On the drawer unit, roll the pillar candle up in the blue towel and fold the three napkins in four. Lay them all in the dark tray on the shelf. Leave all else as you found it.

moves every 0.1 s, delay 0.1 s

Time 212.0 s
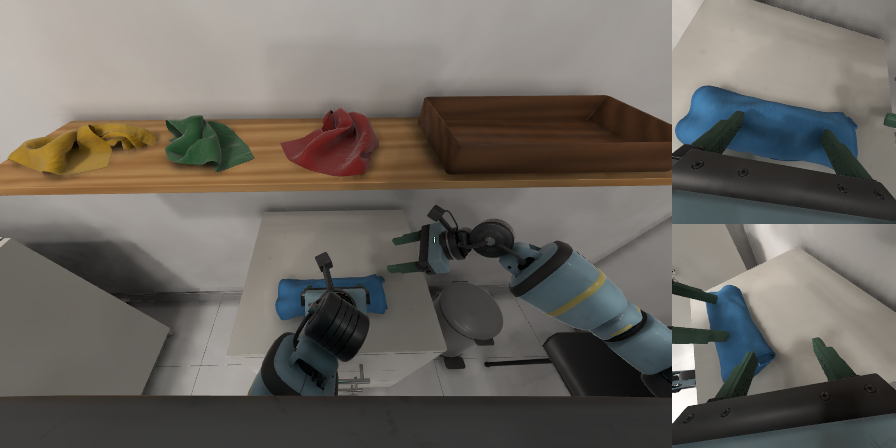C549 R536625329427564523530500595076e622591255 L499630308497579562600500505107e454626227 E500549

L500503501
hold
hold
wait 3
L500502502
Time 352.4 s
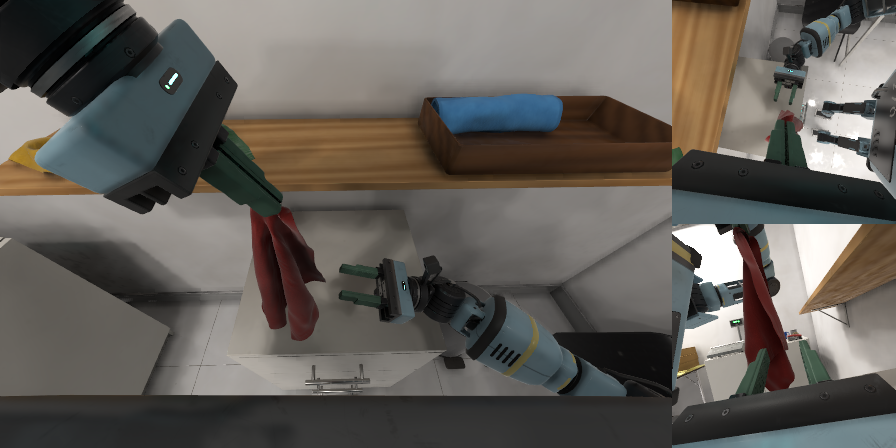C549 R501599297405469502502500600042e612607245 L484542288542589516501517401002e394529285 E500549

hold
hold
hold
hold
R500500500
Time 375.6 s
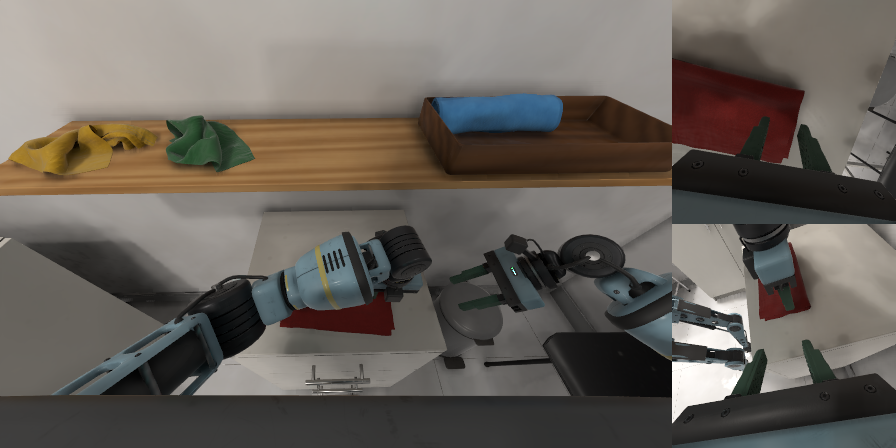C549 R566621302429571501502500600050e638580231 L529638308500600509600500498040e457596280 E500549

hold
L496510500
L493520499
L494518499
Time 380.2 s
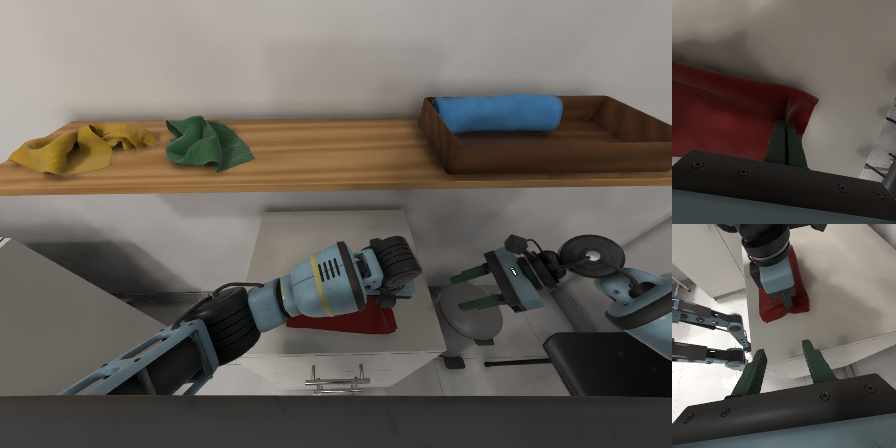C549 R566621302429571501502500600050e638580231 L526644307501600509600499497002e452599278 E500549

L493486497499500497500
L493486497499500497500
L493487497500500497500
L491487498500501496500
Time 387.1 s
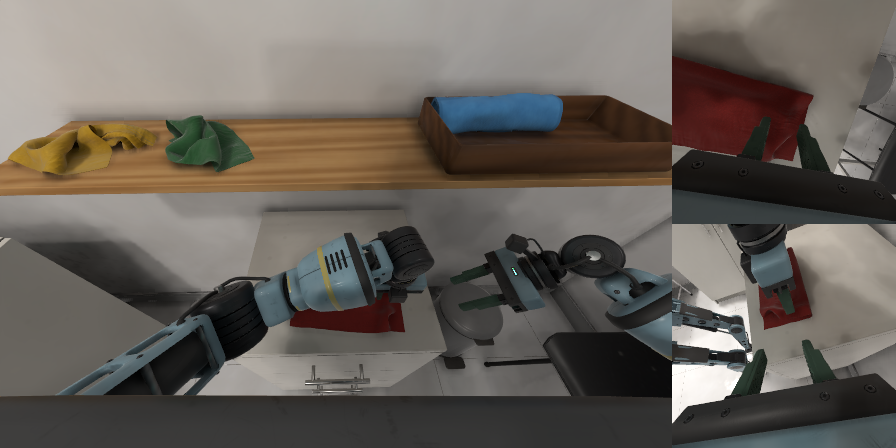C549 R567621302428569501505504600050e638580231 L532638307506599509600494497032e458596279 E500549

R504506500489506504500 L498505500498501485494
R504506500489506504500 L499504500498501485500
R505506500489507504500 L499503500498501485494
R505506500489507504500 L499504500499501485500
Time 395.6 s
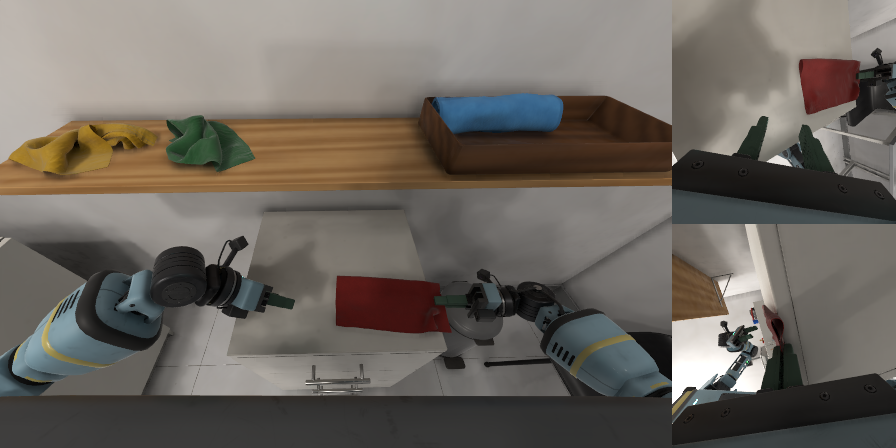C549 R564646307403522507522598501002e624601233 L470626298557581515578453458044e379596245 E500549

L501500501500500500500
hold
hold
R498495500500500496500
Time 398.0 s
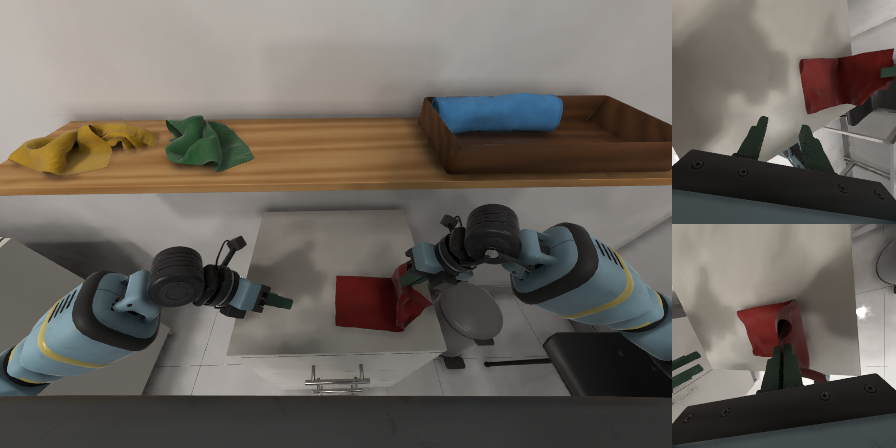C549 R537620308464593508593536501002e623584262 L470626298557581515577453458044e378595244 E500549

R479501502500500484500
R479501502500500484500
R479501501500500485500e463495531
R480503501500500486500e467489528
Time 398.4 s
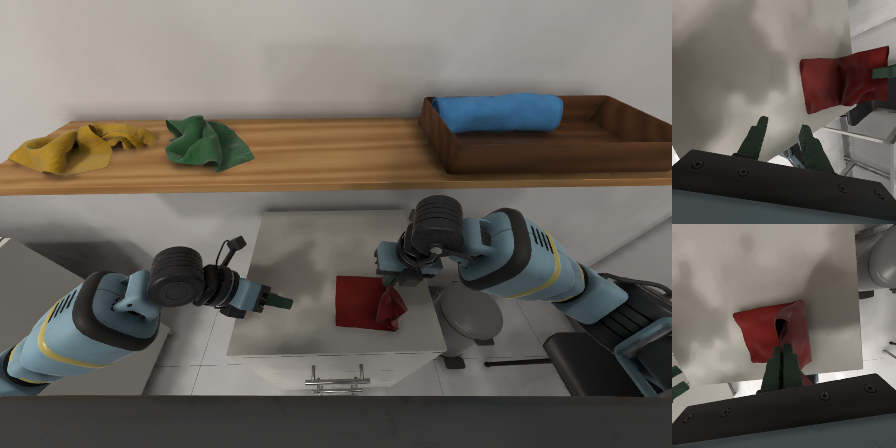C549 R527621308490599509599510501002e603584279 L470626298557581515577453458044e378595244 E500549

R483506501500500489500e472486524
R484509502500500490500e475486520
R484510501500500491500e475487518
R484509501500500491500e473486517
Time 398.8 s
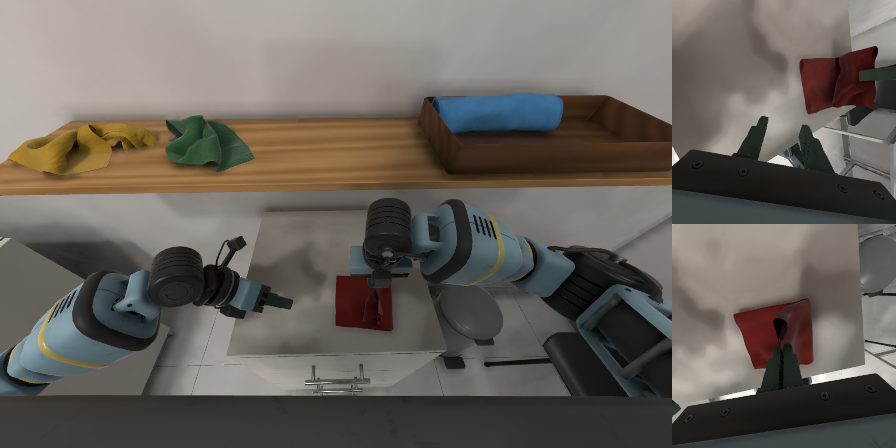C549 R520624309504600509600496501002e594580287 L470626298557581515577453458044e378595244 E500549

R484510501500500491500e472486515
R488507501500499493500e479489511
hold
hold
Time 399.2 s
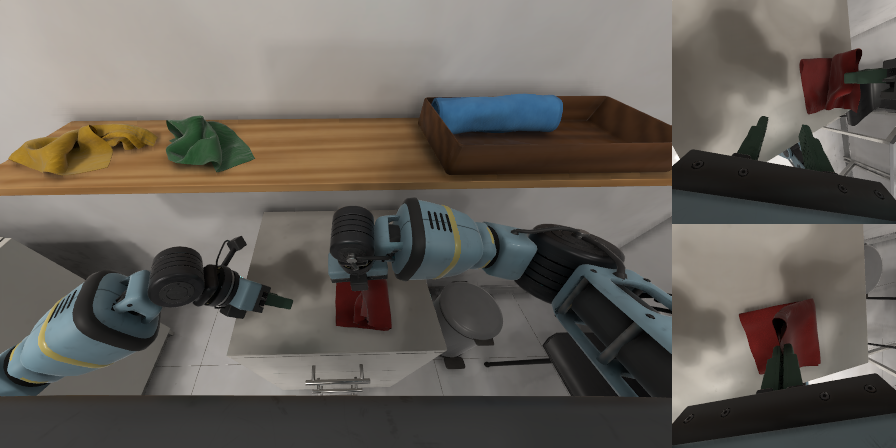C549 R515627309516598509599484502002e583574293 L470626298557581515577453458044e378595244 E500549

hold
hold
L502500500500499499494
L513500497499495496500
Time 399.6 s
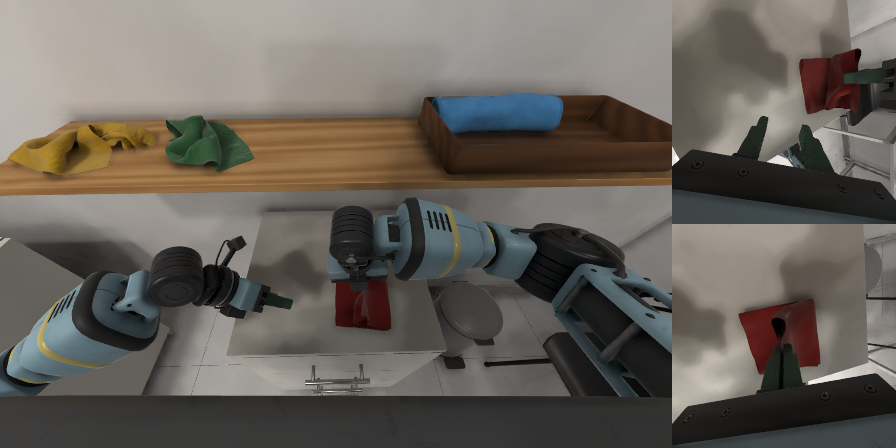C549 R515627309515598509599485502002e583574293 L470626298557581515577453458044e378595244 E500549

L524499494499491492494
L530499492499488490500
L531499492499488489494
L530499493498488489500
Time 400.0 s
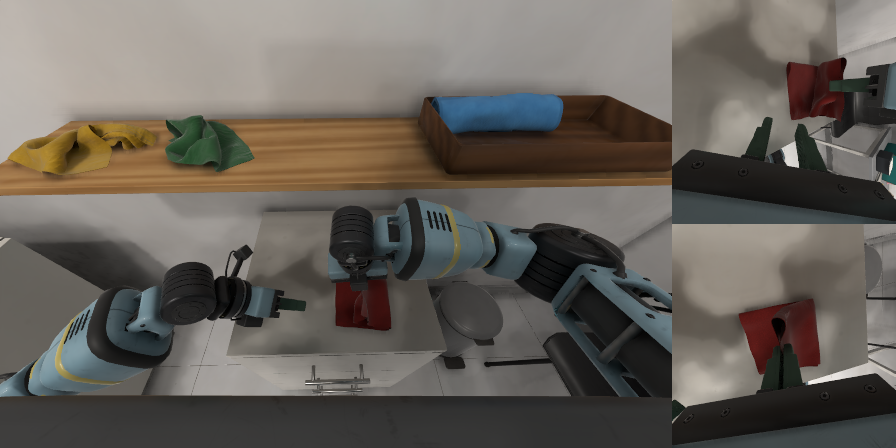C549 R515627309515598509599485502002e583574293 L480626295564574522576443470027e382601242 E500549

L530498493498488489494
L530498493499488490500
L529498493499488490494
L529498493499488489500
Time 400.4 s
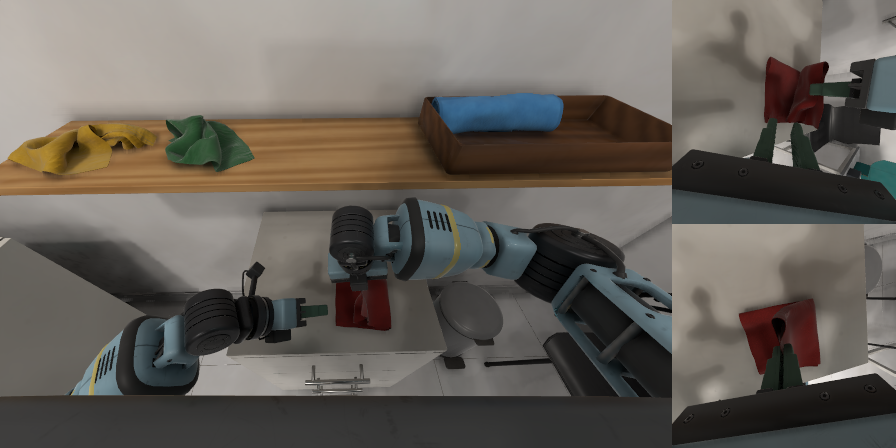C549 R515627309515598509599485502002e583574293 L493625293570564533571431484015e392611236 E500549

L529499493498488489495
L529499493498488490500
L528499494499488491497
L526501497500493494500e530512483
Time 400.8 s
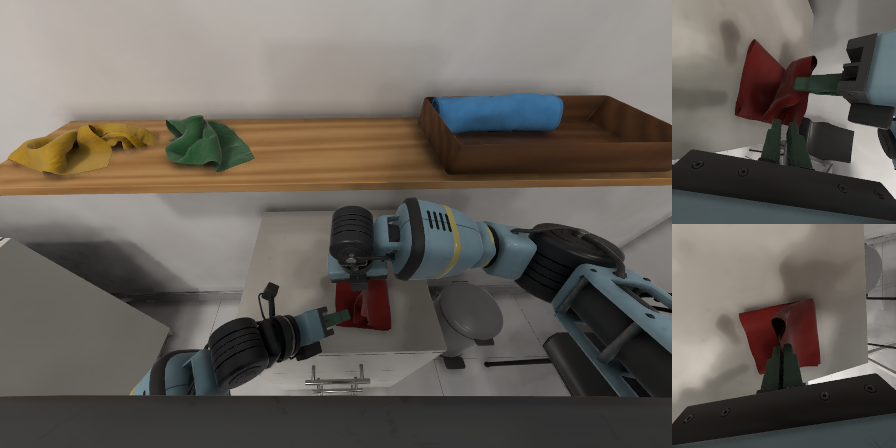C549 R515627309515598509599484502002e583574293 L506624290572553545560420498004e406621225 E500549

L523503500500498498497e522507498
L521504503e520505504
L521505502500500500500e520505503
L521504502
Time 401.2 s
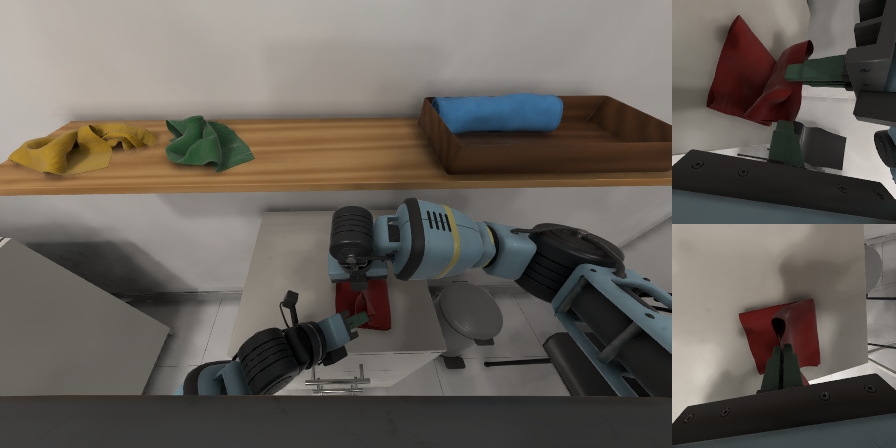C549 R515627309515598509599484502002e583574293 L516626290572551548558418500000e417626222 E500549

L519504502
L512502502
L501500500
L485493497
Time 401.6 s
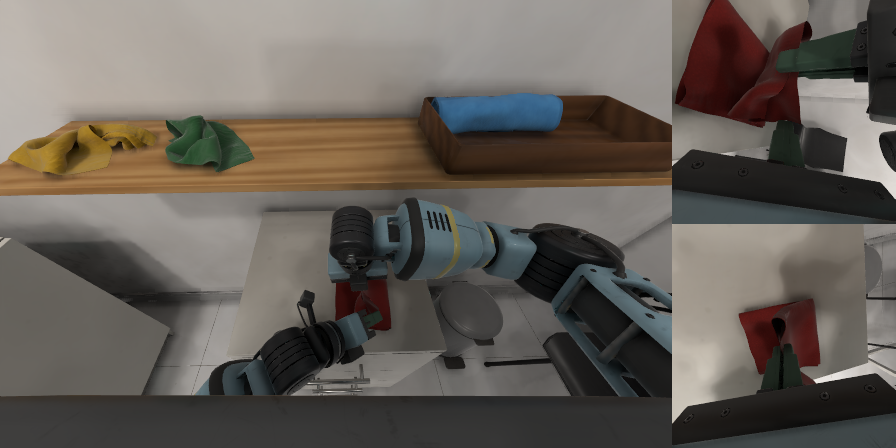C549 R515627309515598509599485502002e582574293 L523627291572551548558418500000e425627223 E500549

L470487494
L464484493
L464486493
L465494495
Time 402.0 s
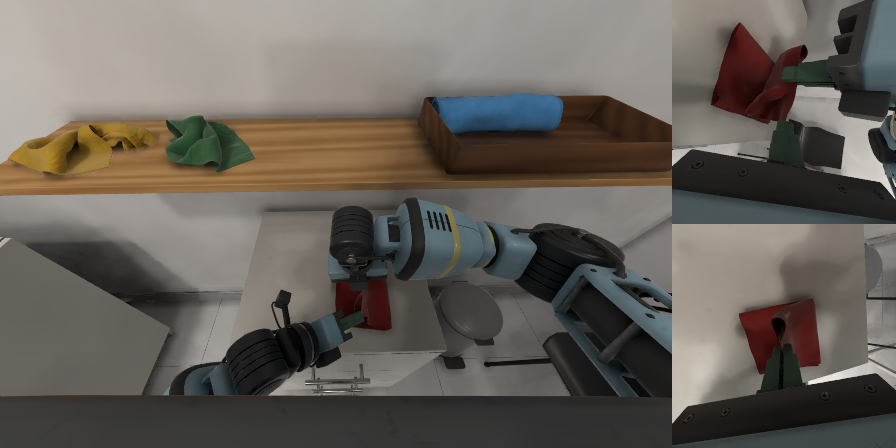C549 R515627309515598509599485502002e583574293 L508621288572551548558418500000e412624220 E500549

L467501497e461485493
L468505498
L468506497
L467506497
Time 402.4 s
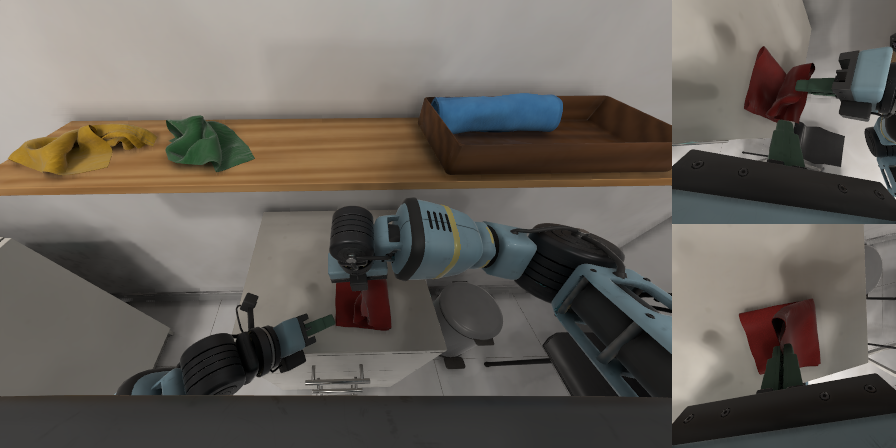C549 R515627309515598509599485502002e583574293 L494622286572551548558418500000e395617216 E500549

L470506498
L481503499
hold
hold
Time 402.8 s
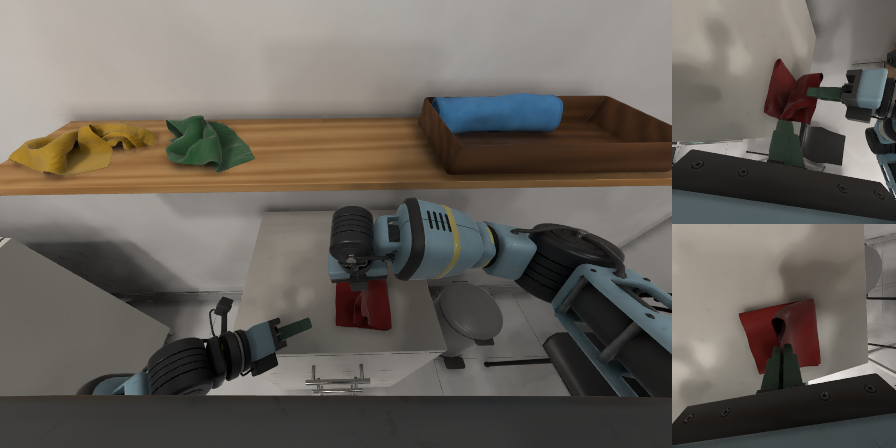C549 R515627309515598509599484502002e583574293 L485624286572551548557418500000e386610213 E500549

L501501500
R499501500
R495505501500500498500e492495504
R492510502500500496500e485491507
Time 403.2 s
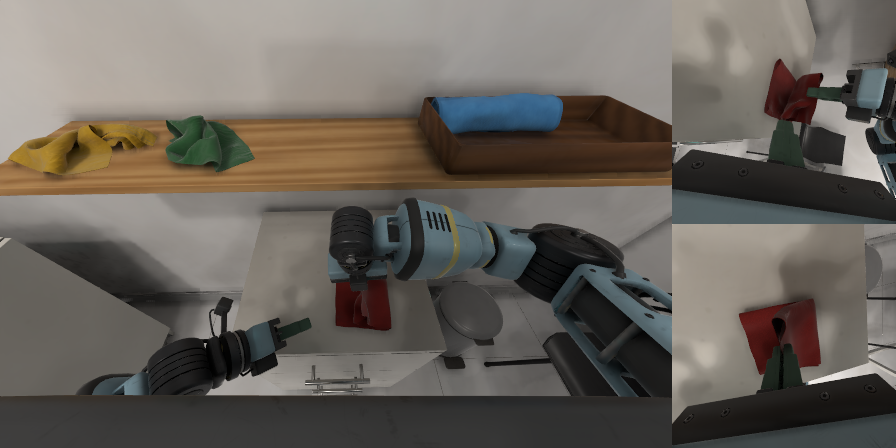C549 R515628309516598509599484502002e582574293 L486624286572551548558418500000e386610213 E500549

R490512503500500495500e481494506
R490512503500501495500
R490512502501500496500
R490512502500500496500 L500500500
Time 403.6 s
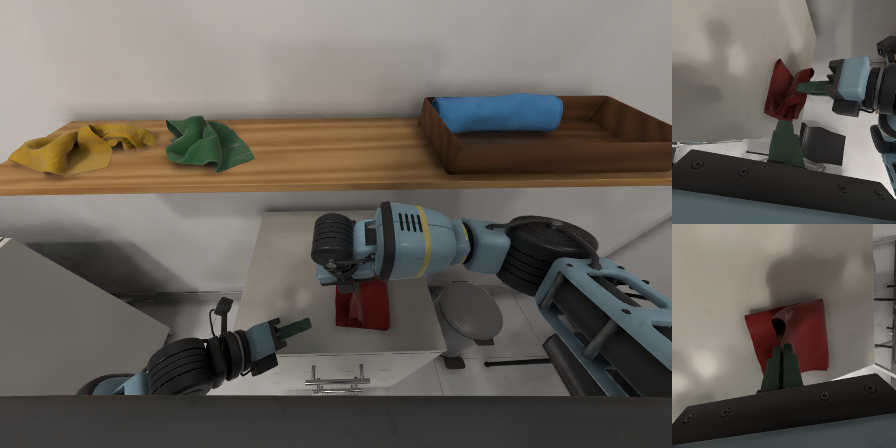C549 R510633310523597509597477501002e575572295 L486624286572551548558418500000e386611213 E500549

R492510501500500496500
R495508501
R496508501500500498500
R496508501500500498500
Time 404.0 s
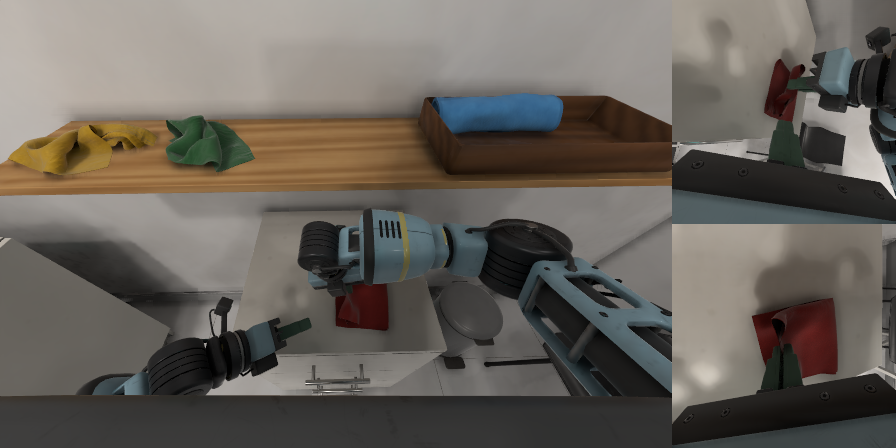C549 R507637311528596509596472501002e567575295 L486624286572551548558418500000e386611213 E500549

R496507501500500497500
R497507501
R498504501500500499500
hold
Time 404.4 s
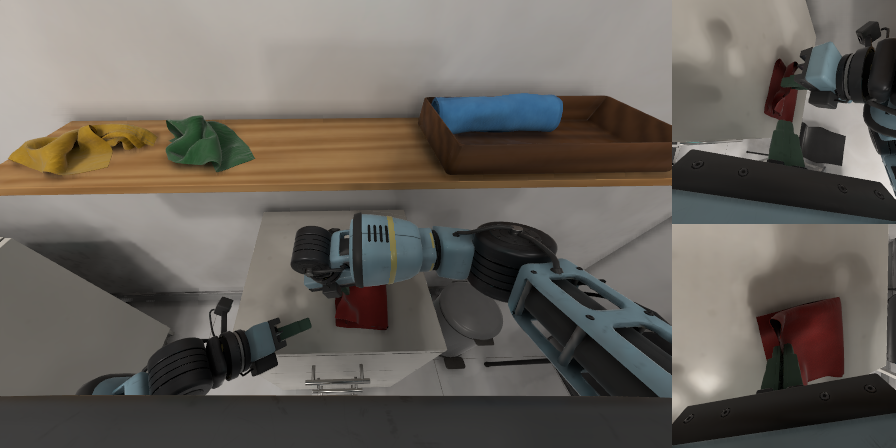C549 R506640311530595509595469501002e565576295 L486624286572551548558418500000e386610213 E500549

R500500500
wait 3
R499499500500500500525
R498499500500500500540
R497499500500500500540
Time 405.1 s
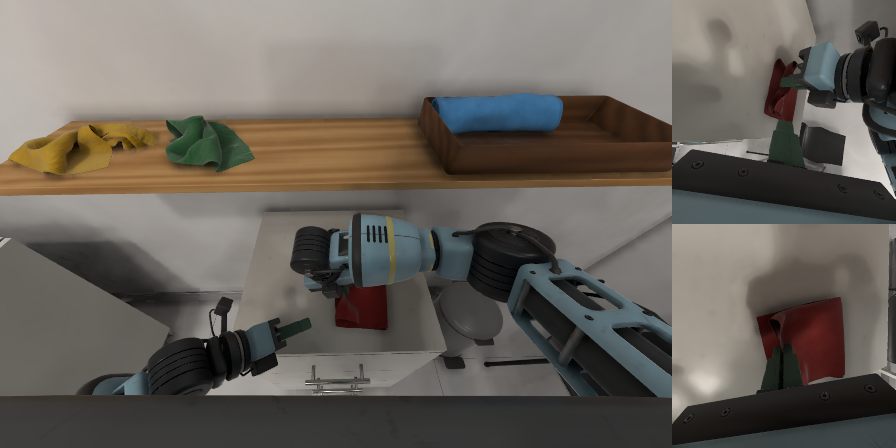C549 R506640311530595509595469501008e564576295 L486624286572551548558418500000e386610213 E500549

R498499500500500500533
hold
hold
R499500500
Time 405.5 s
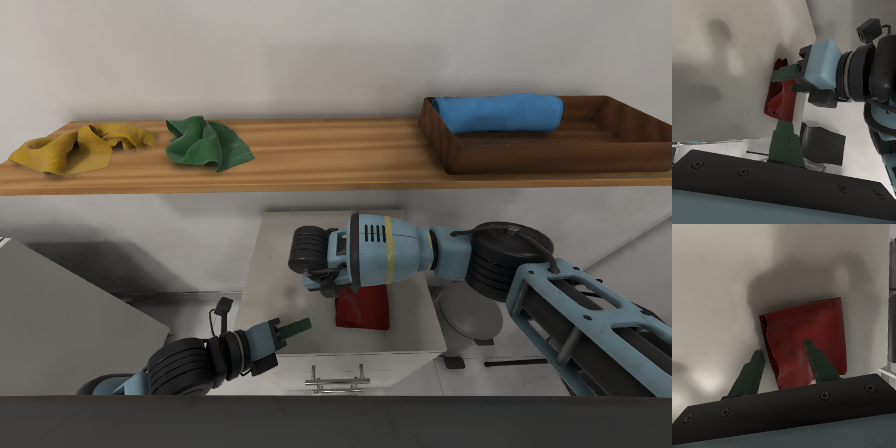C549 R505640311530595509595469501055e563576295 L486624286572551548558418500000e386610213 E500549

R499499500
R498492500500500502500
R498484499500500504500
R497481499500500504500
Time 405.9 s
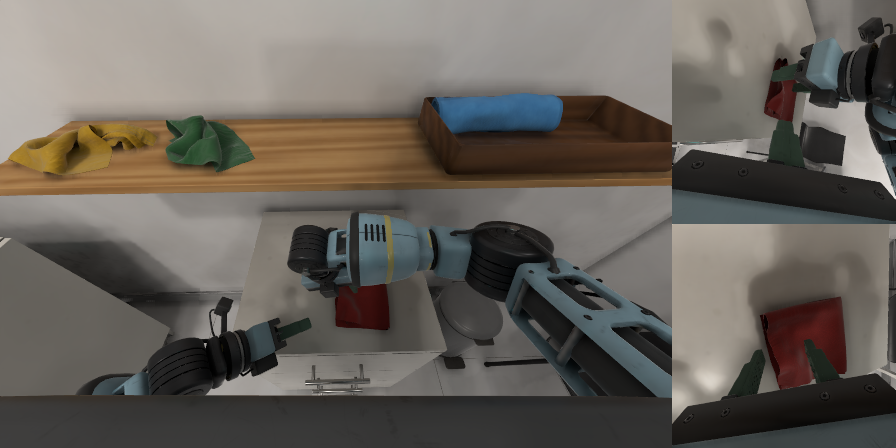C549 R504638311529595509596470501055e564575295 L486624286572551548558418500000e386610213 E500549

R500482499500500505494
R512486498500500510500
R527490498500500514494
R535492498500500516495
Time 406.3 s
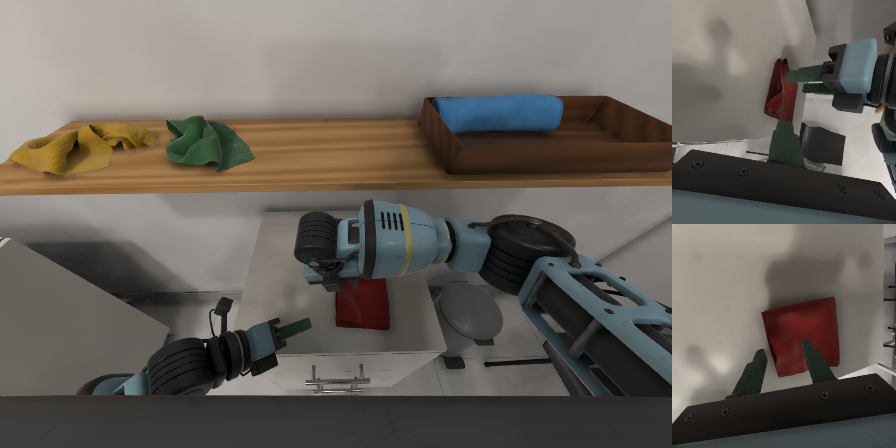C549 R506631311520598509598480501049e571573296 L486624286572551548557418500000e387610213 E500549

R534492497500500517494
R533492497500500517500
R534492498499500517494
R534492498499500517500
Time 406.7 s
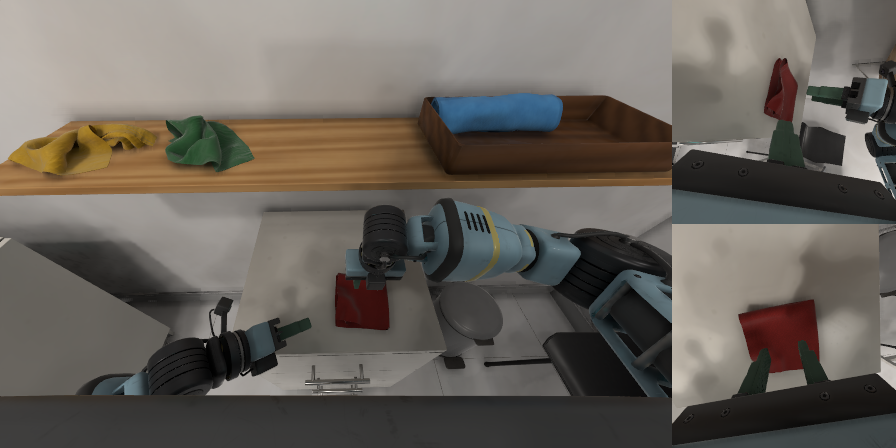C549 R520627310495599510600505501039e598573288 L486624286572551548557418500000e386610213 E500549

R532492498500500516500
R520494499500500510500
hold
hold
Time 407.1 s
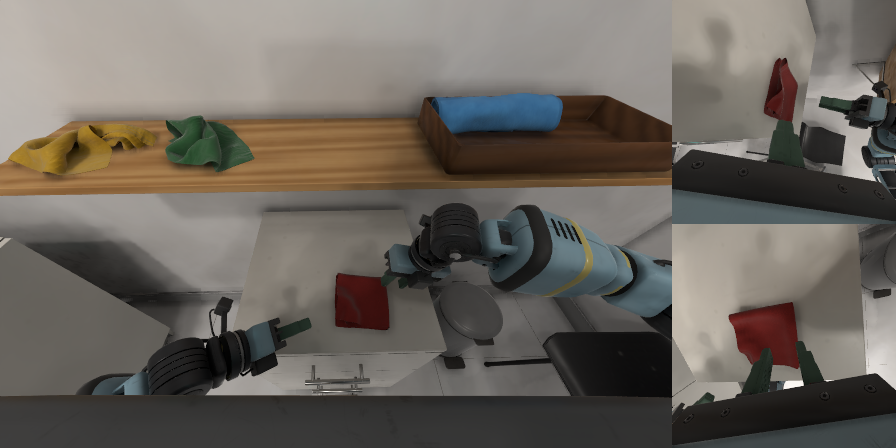C549 R533624309473596509596527501033e618572275 L485624286572551548558418500000e386610213 E500549

hold
hold
hold
R500501500
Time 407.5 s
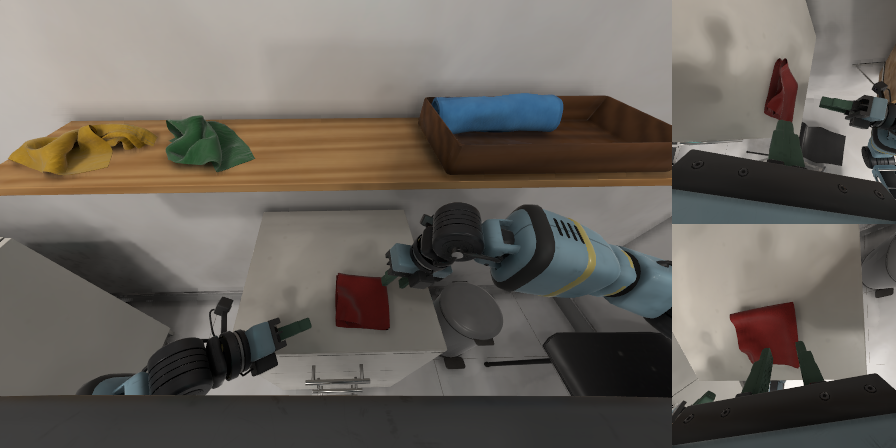C549 R533624309474596509596526501033e618572275 L486624286572551548558418500000e386610213 E500549

hold
hold
hold
L507507508497503502510
L513514516494507504514
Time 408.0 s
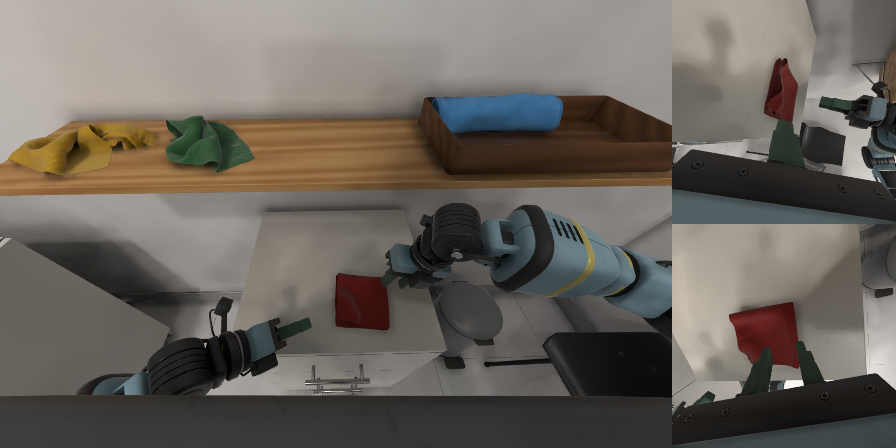C549 R533624309474596509597526501033e618572275 L486624286572551548558418500000e386610213 E500549

L515516521493509504500
L515516520492509504508
L514516519492509505500
R500500499 L514516519493510505507
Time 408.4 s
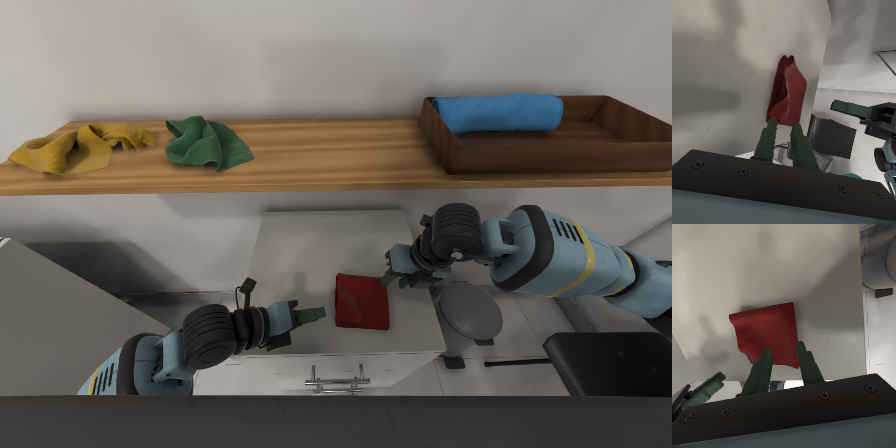C549 R533624309474596509597526501033e618572274 L492631293573559534562422502021e391612229 E500549

L515516519493509505500
L514515518493508504500
L513509511496505503500
L511504504499502501500
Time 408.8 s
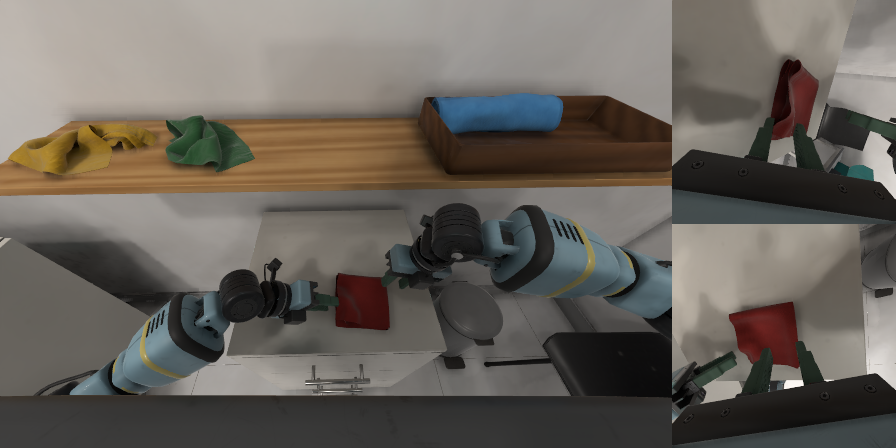C549 R533624309474596509597526501033e618572274 L498637302573567517567426501028e398612245 E500549

L511502500
L511502500
L511501501
L510501500
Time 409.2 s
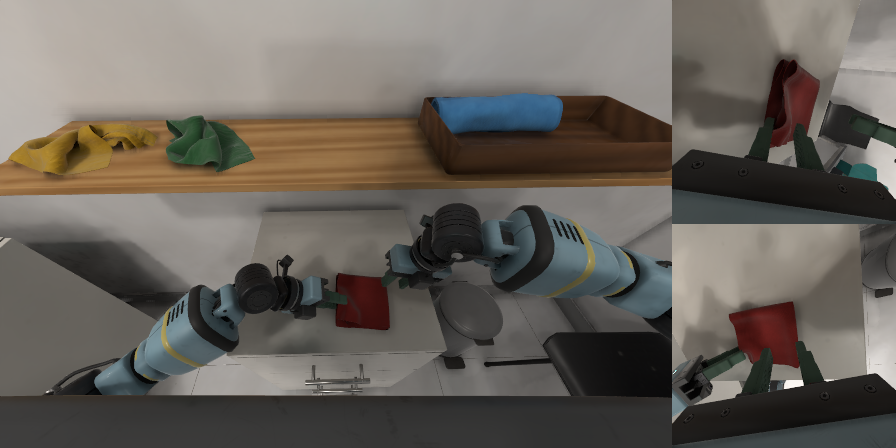C549 R533624309474596509597526501033e618572275 L503639303572567515568427500028e403614248 E500549

L506500497
L503499495
L500499494
L500499493
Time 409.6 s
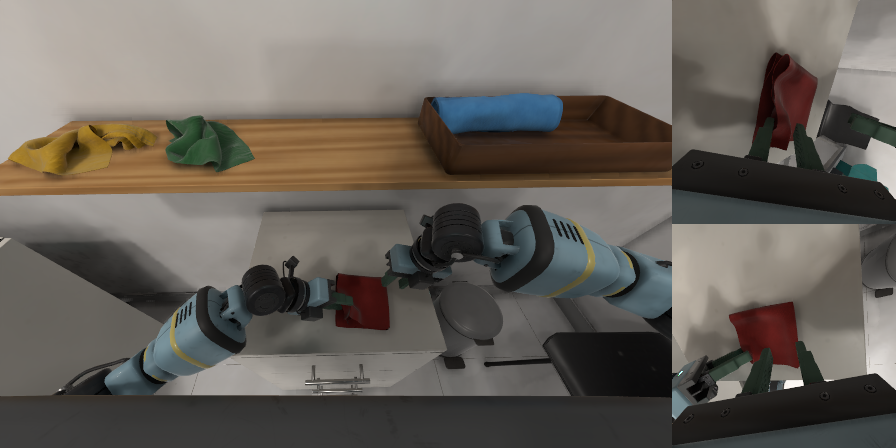C549 R533624309474596509597526501033e618572274 L506639302572567515568427501028e405615248 E500549

L500499493
L500499494
L500500496
hold
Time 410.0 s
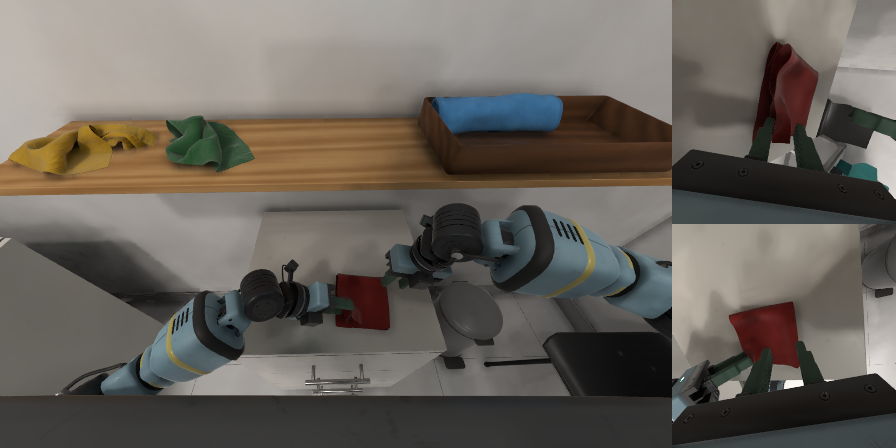C549 R533624309474596509597526501033e618572274 L506638299572567515568427500028e404615246 E500549

hold
hold
L499495499
L499490498
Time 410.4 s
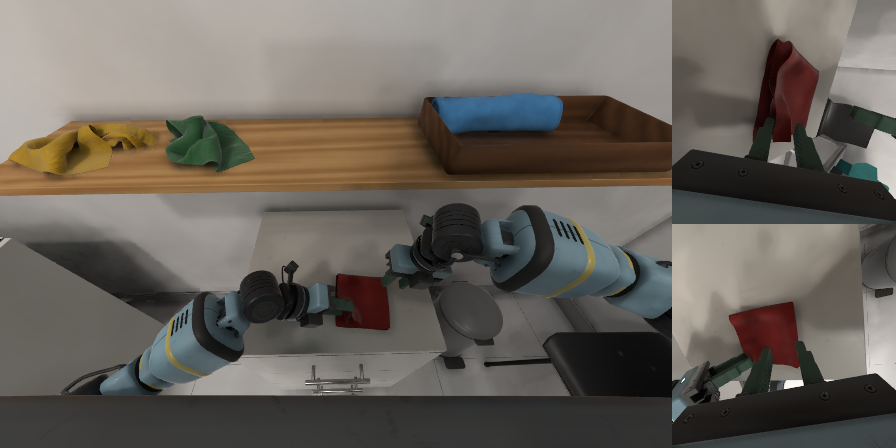C549 R533624309474596509597526501033e618572274 L506638298572567515568427501028e404615246 E500549

L498488498
L499488499
L501488499
L503488499
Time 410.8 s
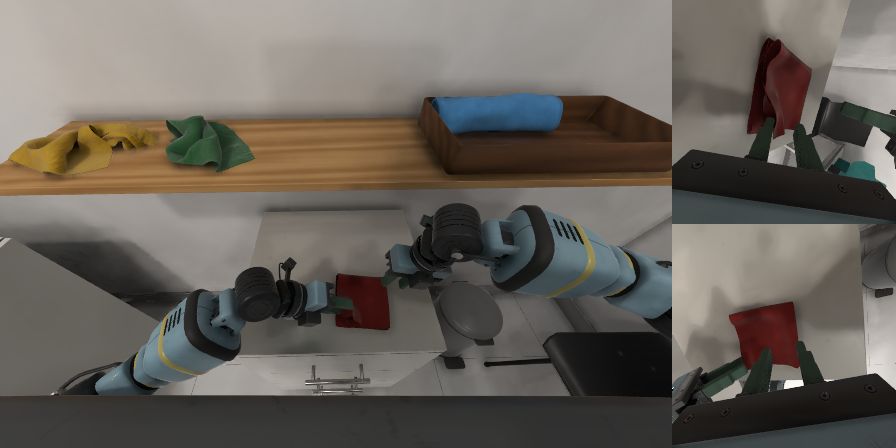C549 R533624309474596509597526501033e618572274 L505633298572567515568427501028e404614247 E500549

L504488498
L504489498
L503493499
hold
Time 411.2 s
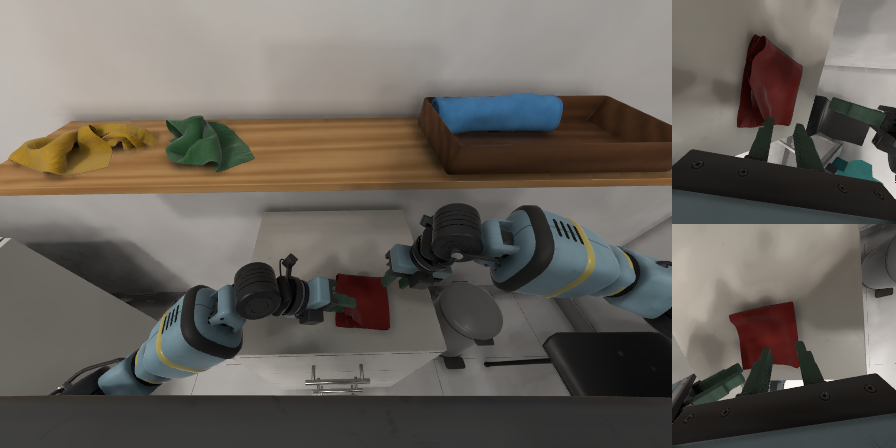C549 R533624309474596509597526501033e618572274 L507628297572567515568427500028e405614249 E500549

hold
L495501500499501495503
L490501500499501490504
R500500500 L488502500499501489500
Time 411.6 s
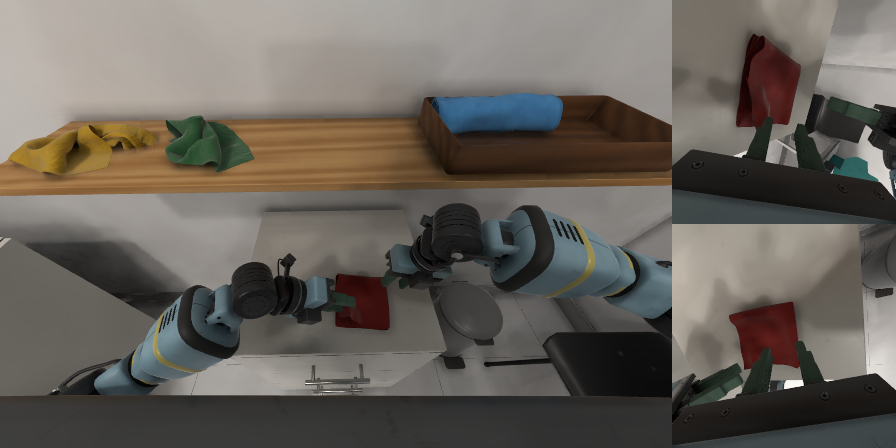C549 R533624309474596509596526501033e618572274 L505628297576564514565424501032e404614248 E500549

L489501501499501489500
L489501501499501488500
L489502501499501489500
L495507501500501493500e492498494
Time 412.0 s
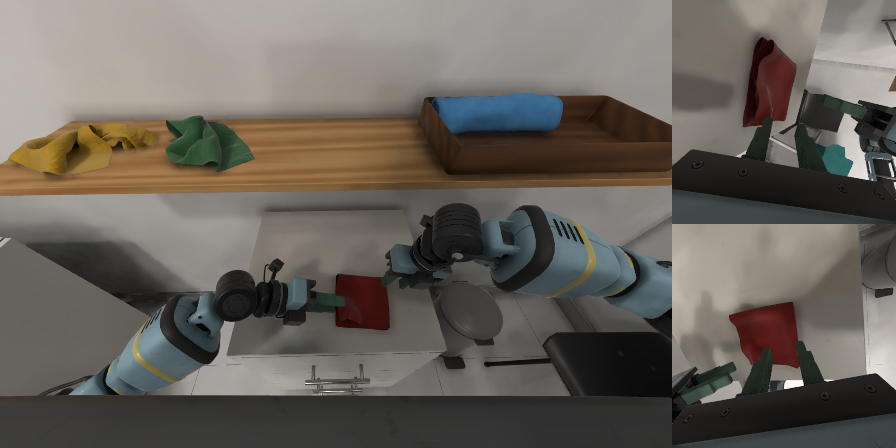C549 R533624309474596509596526501033e618572274 L501629297586550512550414501032e397613241 E500549

L501512501
L505515501
L506514500
L509509500
